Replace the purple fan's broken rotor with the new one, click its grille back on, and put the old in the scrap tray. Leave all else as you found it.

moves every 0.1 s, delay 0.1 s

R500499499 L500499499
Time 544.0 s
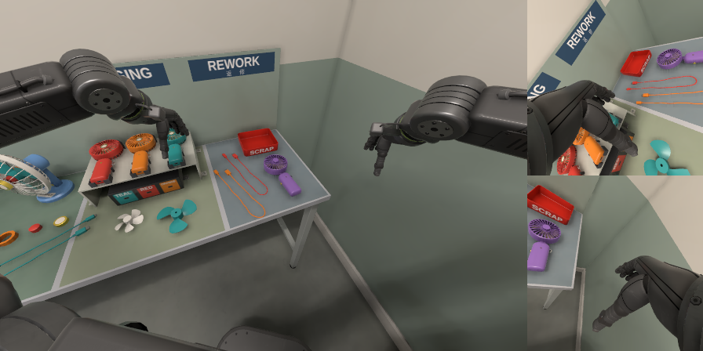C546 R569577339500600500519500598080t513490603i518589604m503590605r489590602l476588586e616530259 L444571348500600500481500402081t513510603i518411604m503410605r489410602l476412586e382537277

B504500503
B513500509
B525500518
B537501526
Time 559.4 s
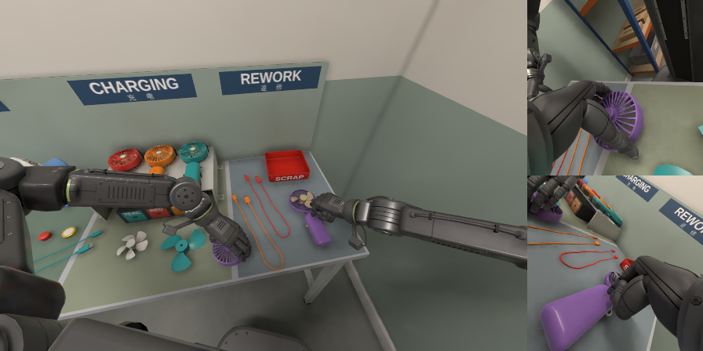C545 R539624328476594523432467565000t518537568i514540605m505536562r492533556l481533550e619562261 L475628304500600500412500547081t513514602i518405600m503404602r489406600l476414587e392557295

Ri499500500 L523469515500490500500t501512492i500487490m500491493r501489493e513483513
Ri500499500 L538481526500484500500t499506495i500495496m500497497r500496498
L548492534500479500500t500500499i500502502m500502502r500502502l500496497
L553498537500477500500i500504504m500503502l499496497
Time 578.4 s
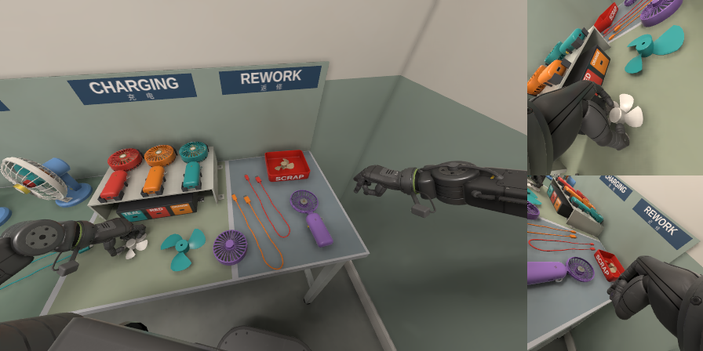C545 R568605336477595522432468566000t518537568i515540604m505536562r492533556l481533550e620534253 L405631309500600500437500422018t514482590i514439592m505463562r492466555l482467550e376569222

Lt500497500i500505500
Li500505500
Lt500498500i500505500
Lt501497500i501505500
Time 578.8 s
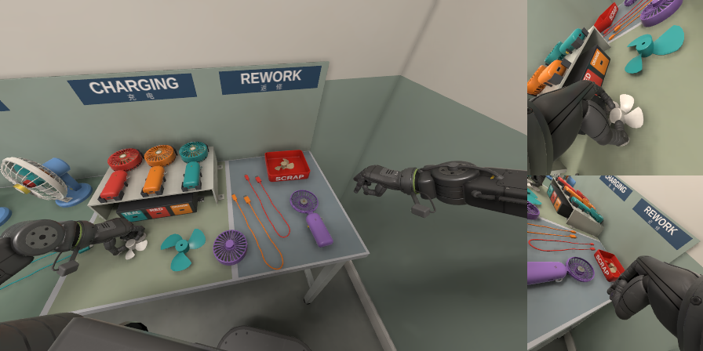C545 R568605336477595522432468566000t518537568i515540604m505536562r492533556l481533550e620534253 L405631309500600500437500422013t514480590i514444592m505463562r492466555l482467550e376569222

Lt500500499i500502499
Lt500496498i501505497m500500498r500500499l501500498
Lt500492497i501508495m500500497r500500497
L500494499t501491497i502508496e501503497
L500485499t501490497i502511496m500500497l500500498
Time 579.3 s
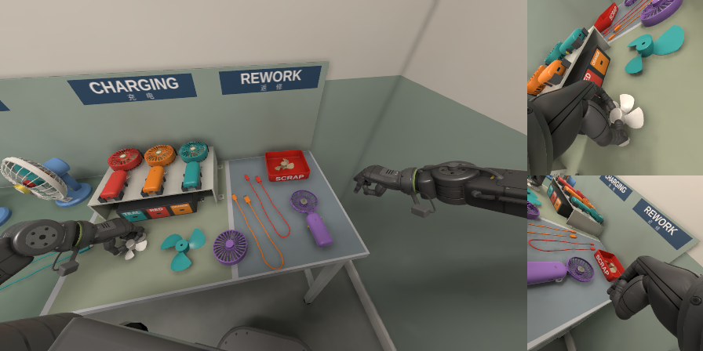C545 R568605336477595522432468566000t518537568i515540604m505536562r492533556l481533550e620534253 L405631309500600500437500422012t514479590i515446591m505463560r492466554l482467549e376569222

L505472501501502500500r500500498l500500498
L513460503500504500500m500500497r500500498
L527461507500509500500r500500498l500500498e495496514
L544473511500515500500
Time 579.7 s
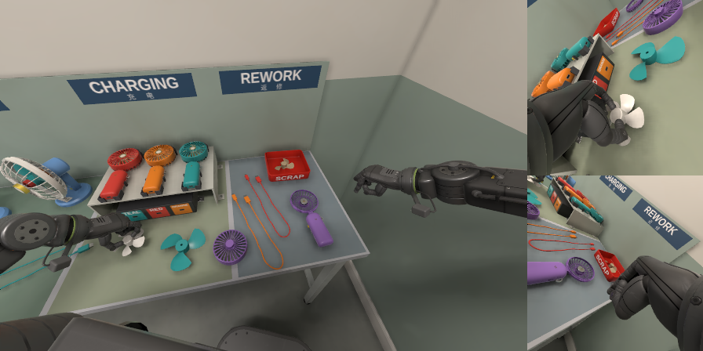C545 R568604336477595522432468566000t518537568i515540604m505536562r492533556l481533550e620534254 L408621310500600500435500424011t515478591i515446592m505463557r492467551l482467546e376567223

L557486515500520500500m500500498r500500498l500499498
L564495516500522500500
L566498517500520499500
L567500517500518499500t500490495m500499498r500499499l500499498
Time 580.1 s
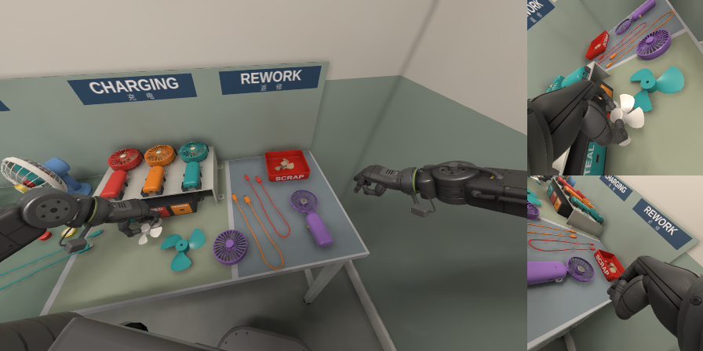C545 R568605336477595522432468566000t518537568i515540604m505536562r492533556l481533550e620534253 L426617315499600500420499440011t515478591i515446592m505463555r492467549l482466544e373563240

L567500517500516499500
L567500517501513499500
L567499517501512499500
L568499517501511499500i502511494r500499499e527477578
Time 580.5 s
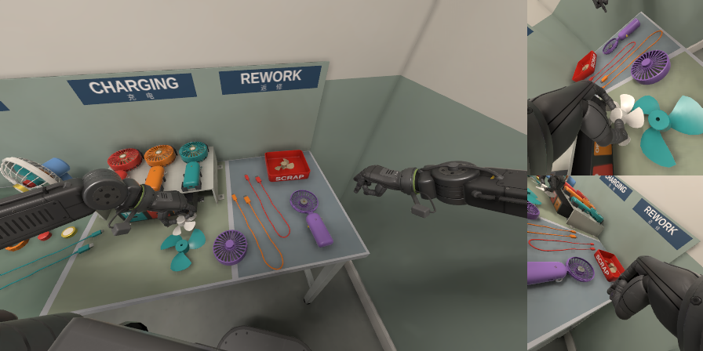C546 R568605336477595522432468566000t518537568i515540604m505536562r492533556l481533550e620534253 L445617320499600499411499454011t514478591i515446592m505462553r492466548l482465543e374558259

L568500517500512499500e534476577
L568500517500513499500e543478575
L567500518501515500500e549483569
L567499518501518500500e555488564
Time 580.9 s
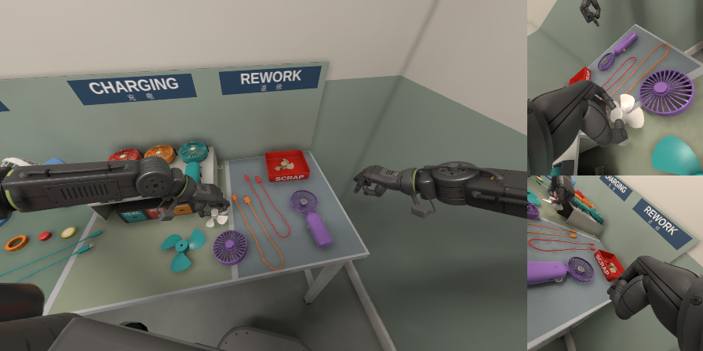C546 R568605336477595522432468566000t518537568i515540604m505536562r492533556l481533550e620534253 L471617327500600499405499469011t514478591i515446592m505462553r492465547l482465543e388549291

L567500518501519499500e558494557
L567499518500520499500e559498550
L567500519500519499500
L567499519501517499500
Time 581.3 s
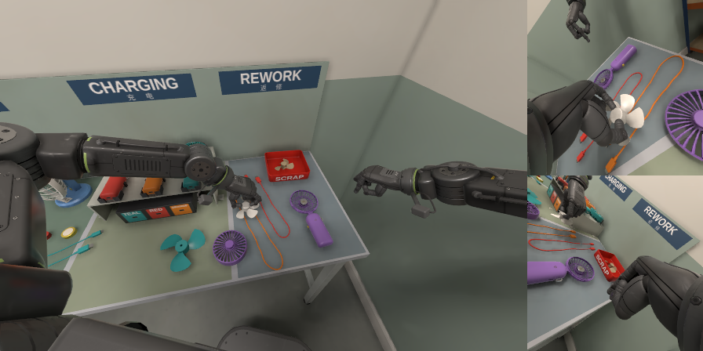C546 R568605336477595522432468566000t518537568i515540604m505536562r492533556l481533550e620534253 L493617333499600499400499490011t514478591i515446592m505462553r492465547l482465543e408547308

L567499520501514499500
L566499520501512499500e564513526
L566500520501510499500e566514521
L565502520501508499500e568516517
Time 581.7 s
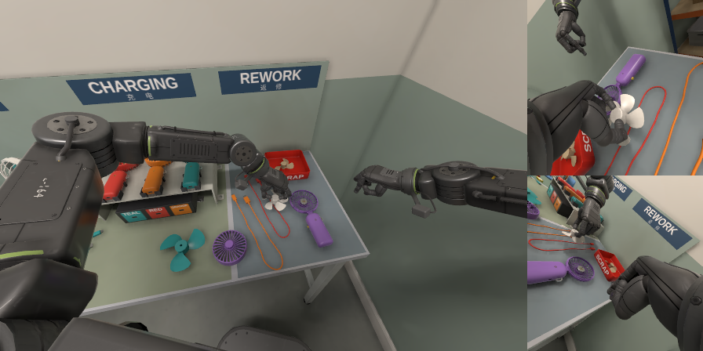C546 R568605336477595522432468566000t518537568i515540604m505536562r492533556l481533550e620534253 L515616339499600499400499507011t514478591i515446592m505462553r492465547l482465543e429551318

L556507518501506499500e561519510
L539515513501504499500e545520505
L522517507
hold
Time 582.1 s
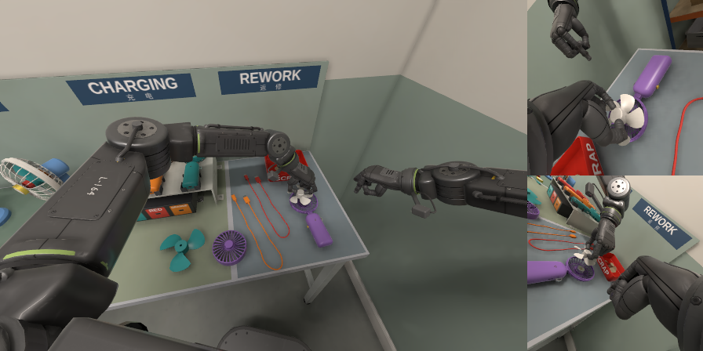C546 R568605336477595522432468566000t518537568i515540604m505536562r492533556l481533550e620534253 L531619344499600499401499514011t514478591i515446592m505462553r492465547l482465543e443556320

L502505501501500499500
hold
hold
hold
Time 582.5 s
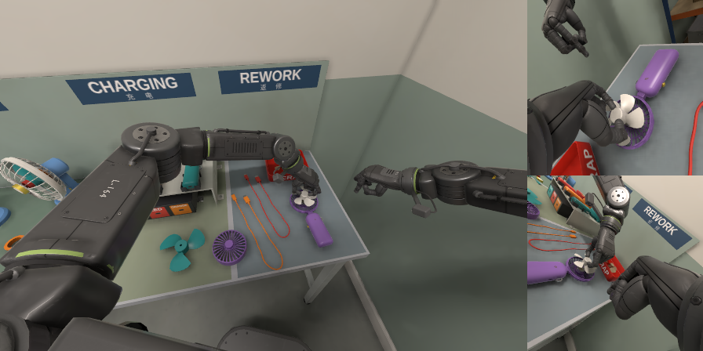C546 R568604336477595522432468566000t518537568i515540604m505536562r492533556l481533550e620534253 L534622345500600500401500515011t514478591i515446592m505462553r492465547l482465543e447558320

hold
hold
L498499499
L497499499
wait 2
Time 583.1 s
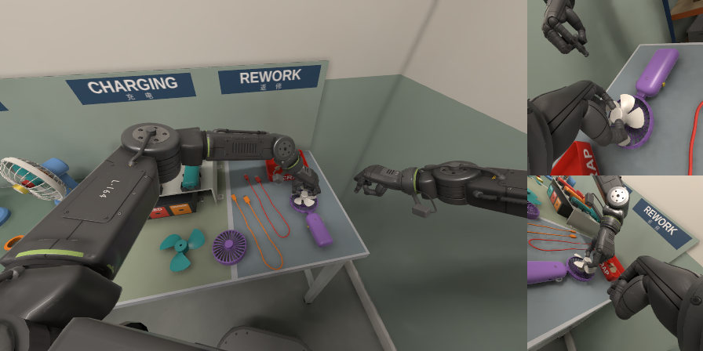C546 R568604336476595522432468566000t518537568i515540604m505536562r492533556l481533550e620534253 L533622345500600500401500515011t514478591i515446592m505462553r492465547l482465543e446558320

hold
L501504499
L503509498
L503511498
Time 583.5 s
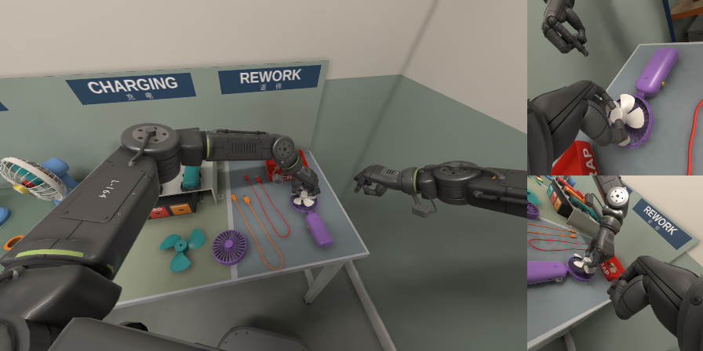C546 R568604336477595522432468566000t518537568i515540604m505536562r492533556l481533550e620534253 L534622345500600500401500515011t514478591i515446592m505462553r492465547l482465543e446558320

L502510499
L500506499
hold
hold
